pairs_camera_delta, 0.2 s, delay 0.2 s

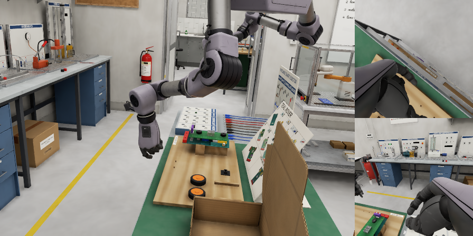R 260 -329 1583, -14 93 -33, -99 -10 13, 0, tips 15 37 124, 21 56 125, 5 43 74, -11 40 66, -27 38 59. L -86 108 1175, 33 43 84, 19 -90 39, 42, tips 15 -7 125, 24 -86 125, 5 -43 74, -11 -40 66, -27 -38 59. Base. Camera 597, 6 -95 -31

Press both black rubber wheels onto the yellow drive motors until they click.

R: position x=+0 y=+0 z=+0 thumb thumb_x=+0 thumb_y=+0 thumb_z=+0 index index_x=+0 index_y=+0 index_z=+0 middle middle_x=+0 middle_y=+0 middle_z=+0 ring ring_x=+0 ring_y=+1 ring_z=-1 little little_x=+0 little_y=+0 little_z=-1 | L: position x=+33 y=+24 z=-13 rotation rx=-6.8 ry=-7.4 rz=-15.1 thumb thumb_x=-1 thumb_y=+0 thumb_z=+0 index index_x=+0 index_y=+0 index_z=+0 middle middle_x=+0 middle_y=+0 middle_z=+0 ring ring_x=+0 ring_y=+0 ring_z=+0 little little_x=+0 little_y=+0 little_z=+0 | base forward=+0 left=+0 turn_left=+0.0
